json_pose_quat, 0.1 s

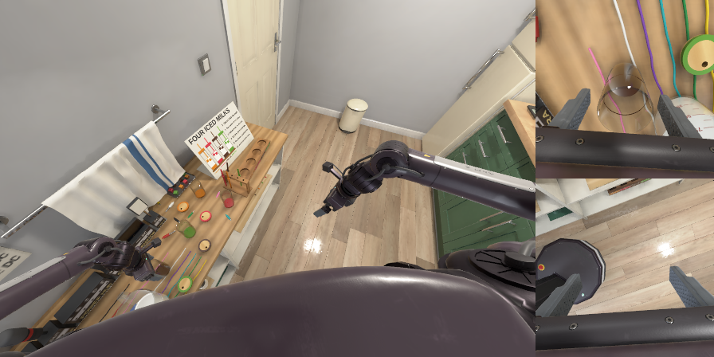R 388 -275 306, 20 16 -97, 64 -77 0, 110. L 328 419 84, 0 0 -100, -87 -50 0, 84. Base. Camera 126 -13 886, 57 -10 -82, -18 -98 0
{"right": {"position": [0.388, -0.275, 0.306], "rotation": [0.043, -0.932, -0.339, -0.121], "gripper": 0.110}, "left": {"position": [0.328, 0.419, 0.084], "rotation": [0.000, 0.866, -0.500, -0.001], "gripper": 0.084}, "base": [0.000, 0.000, 0.000]}

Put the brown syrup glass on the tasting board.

{"left": {"rotation": [-0.001, 0.866, -0.500, 0.000], "gripper": 0.076}}
